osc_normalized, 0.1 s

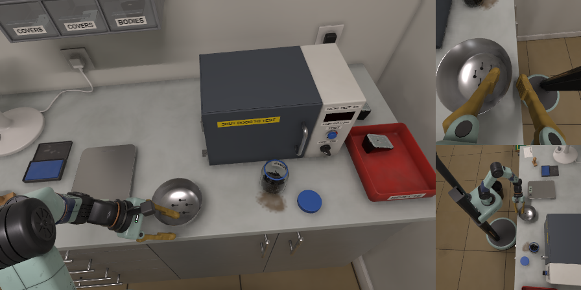R 176 -228 937, -45 -51 -74, -51 82 -25, 34. Camera -90 -163 1586, 42 -41 -81, -75 -66 -6

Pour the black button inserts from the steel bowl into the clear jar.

[0.000, 0.000, 0.000, 0.000, 0.000, 0.000, 0.33]
